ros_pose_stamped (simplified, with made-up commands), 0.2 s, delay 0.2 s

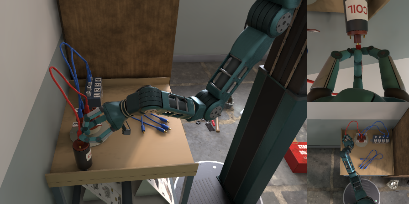R 691 58 151, 93 8 -36, 13 84 52, 9, tips 0 -9 153, 14 8 149, 12 -7 130. Base. Camera 659 632 705, -26 -74 -62, -96 29 5
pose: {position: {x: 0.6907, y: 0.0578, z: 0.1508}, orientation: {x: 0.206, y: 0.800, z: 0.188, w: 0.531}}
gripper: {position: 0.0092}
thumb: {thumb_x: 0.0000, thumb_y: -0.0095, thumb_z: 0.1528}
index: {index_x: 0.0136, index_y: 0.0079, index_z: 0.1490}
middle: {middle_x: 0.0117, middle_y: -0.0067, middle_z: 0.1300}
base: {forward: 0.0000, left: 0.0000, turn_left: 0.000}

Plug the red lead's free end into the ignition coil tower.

pose: {position: {x: 0.6910, y: 0.0547, z: 0.1363}, orientation: {x: 0.207, y: 0.808, z: 0.182, w: 0.520}}
gripper: {position: 0.0000}
thumb: {thumb_x: 0.0000, thumb_y: -0.0130, thumb_z: 0.1492}
index: {index_x: -0.0042, index_y: -0.0021, index_z: 0.1381}
middle: {middle_x: 0.0114, middle_y: -0.0067, middle_z: 0.1302}
base: {forward: 0.0000, left: 0.0000, turn_left: 0.001}
